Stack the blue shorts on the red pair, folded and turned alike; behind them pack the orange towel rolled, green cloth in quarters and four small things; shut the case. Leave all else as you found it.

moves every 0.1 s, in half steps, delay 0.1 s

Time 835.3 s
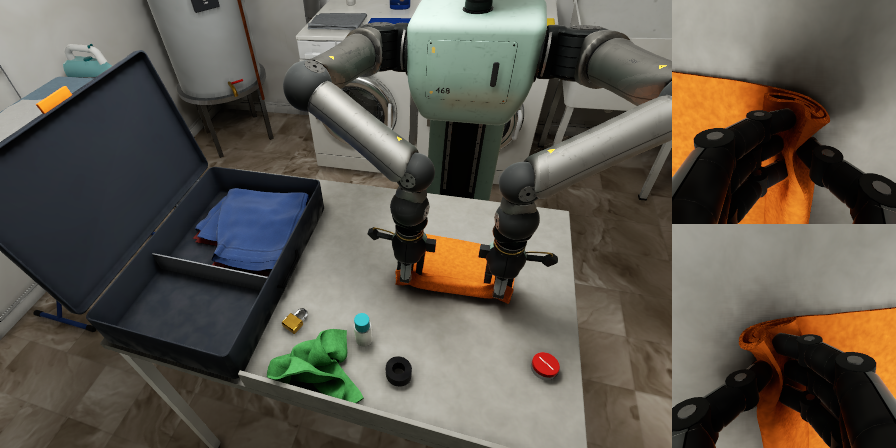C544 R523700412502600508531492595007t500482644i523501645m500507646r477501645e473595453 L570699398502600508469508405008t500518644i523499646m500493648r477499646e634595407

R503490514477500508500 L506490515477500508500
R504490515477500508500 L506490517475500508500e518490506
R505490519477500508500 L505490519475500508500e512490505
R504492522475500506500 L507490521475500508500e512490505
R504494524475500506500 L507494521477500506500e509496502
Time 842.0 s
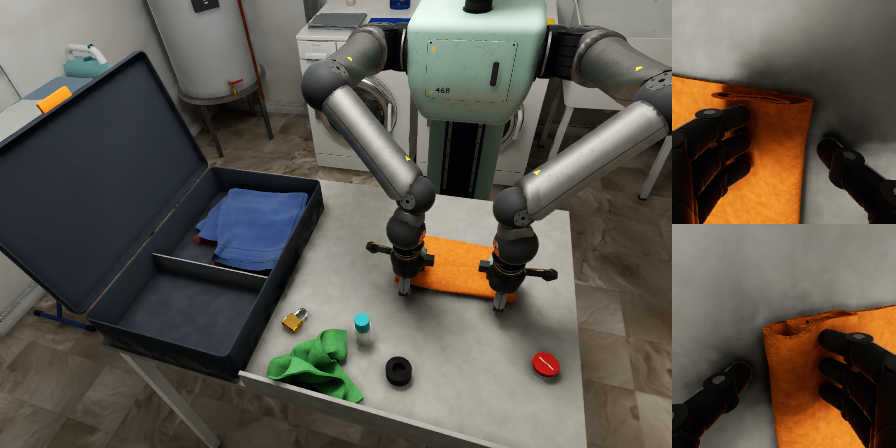C544 R523704410508597524530475592051t500465644i523534646m500534647r477534646e483595449 L571705397508597525470526408050t500535645i523466646m500466646r477467646e623595406

R503506512504500499500 L502500510502500500500
R503506514t500505500i500495500m500495500 L502500510t500496500i500505500m500505500r500504500
R503506514t500505500i500495500m500495500r500496500 L502500508502500500500t500496500i500505500m500505500r500504500
R503504512504500499500t500505500i500495500m500495500r500496500 L502498508t500496500i500505500m500505500r500504500
R503504512t500505500i500495500m500495500r500496500 L502498510502500500500t500496500i500505500m500504500r500504500
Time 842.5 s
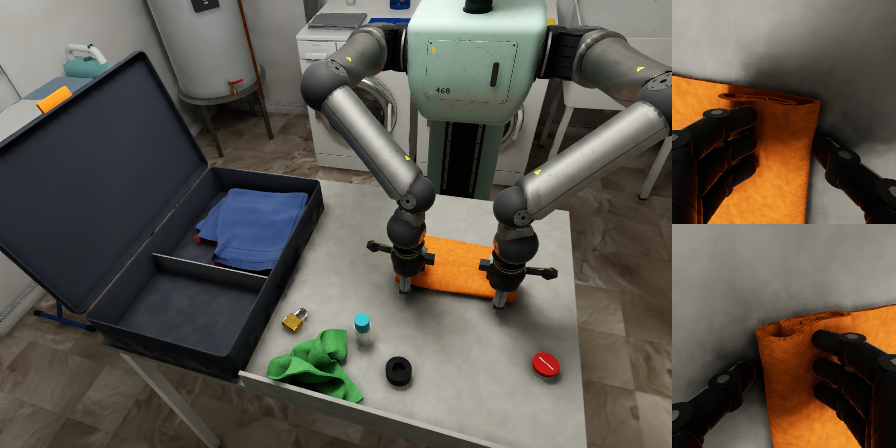C544 R523704411508596525530474592042t500469645i523528646m500529647r477529646e483595449 L572705398509596526470527409041t500531645i523472646m500472646r477472646e624595406

R503502512t500505500i500496500m500495500r500496500 L502498510t500496500i500504500m500504500r500504500
R503502512t500505500i500496500m500495500r500496501 L502498508t500496500i500504500m500504500
R502502510502500500500t500505500i500496500m500495500r500497501 L502498508500500500500t500496500i500504500m500504500r500503500
R502500510t500505500i500496501m500496500r500497501 L502498508502500500500t500496501i500504501m500504501r500503501
R502502510i500497501m500496501r500496501 L502498510t500496500i500504500m500504500r500503501
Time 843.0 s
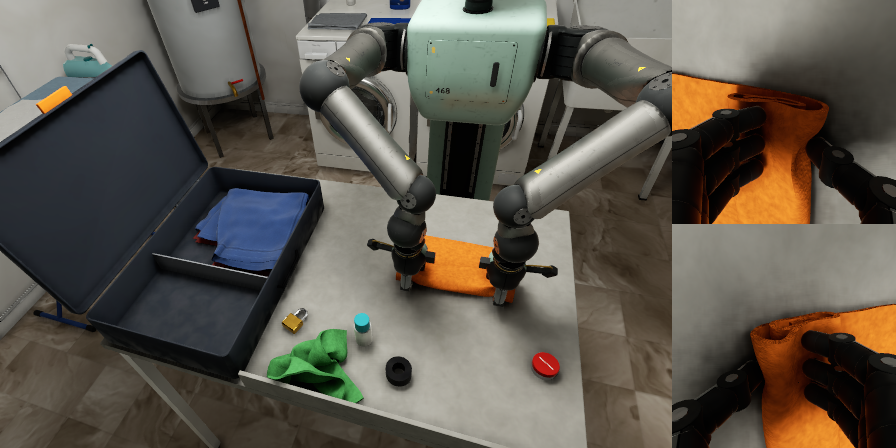C544 R524704413509596527530471591027t500476645i523521646m500521646r477522646e483595449 L572704400509596527470529409029t500526645i523478646m500478646r477478646e624595407

R502502510500500500500t500504501i500497501m500496501 L502498510t500495500i500504500m500504500r500503501
R502500510502500500500t500504500i500496500m500496500r500496500 L504498509t500495500i500505500m500505500r500504500
R502500510t500505500i500496500m500495500r500496500 L504498507502500500500t500495500m500505500r500504500
R502502510t500506500i500496501m500495500r500496501 L502500508t500495500i500504500m500505500r500505500
R501502510500500500500i500496501m500495500r500497501 L502500508t500495500i500505500m500505500
